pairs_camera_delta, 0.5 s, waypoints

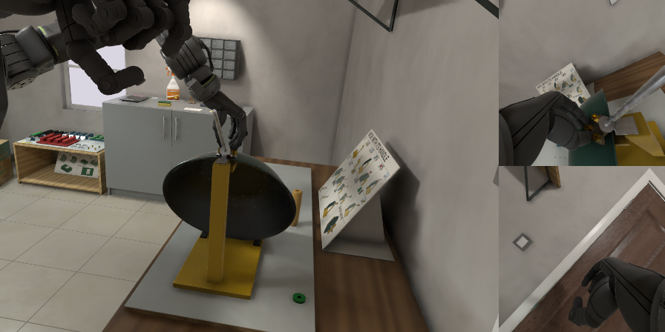R -63 -65 257, 57 80 18, 81 -51 -30, 11, tips 14 23 91, 14 56 92, 5 36 62, -8 34 55, -17 33 50. L -44 -44 787, -8 94 33, -94 4 -35, 12, tips 12 -27 104, 17 -52 105, 3 -52 105, -10 -52 102, -24 -54 92. Base. Camera 538, 8 -94 -33

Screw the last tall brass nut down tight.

R: position x=+0 y=+0 z=+0 grip=+1 thumb thumb_x=+0 thumb_y=+0 thumb_z=+0 index index_x=+1 index_y=-1 index_z=+0 middle middle_x=+0 middle_y=+0 middle_z=+0 ring ring_x=+0 ring_y=+0 ring_z=+0 little little_x=+0 little_y=+0 little_z=-1 | L: position x=+0 y=+3 z=+1 rotation rx=-0.1 ry=-0.4 rz=+0.0 grip=-9 thumb thumb_x=+1 thumb_y=-4 thumb_z=+0 index index_x=+0 index_y=+4 index_z=+0 middle middle_x=+0 middle_y=+5 middle_z=+0 ring ring_x=+0 ring_y=+6 ring_z=+0 little little_x=+1 little_y=+6 little_z=+0 | base forward=+0 left=+0 turn_left=+0.0
